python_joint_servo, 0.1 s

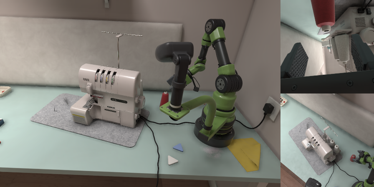R joints 29 36 137 -69 -55 22, 280 -10 153, 50 55 -67, -75 67 -1, 76. Camera -202 713 581, 61 -62 -49, -69 -72 4
arm.servo_j([0.515, 0.630, 2.397, -1.196, -0.955, 0.387])
arm.gripper.move(0.076)

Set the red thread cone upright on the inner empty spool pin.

arm.servo_j([0.579, 0.676, 2.358, -1.313, -0.970, 0.401])
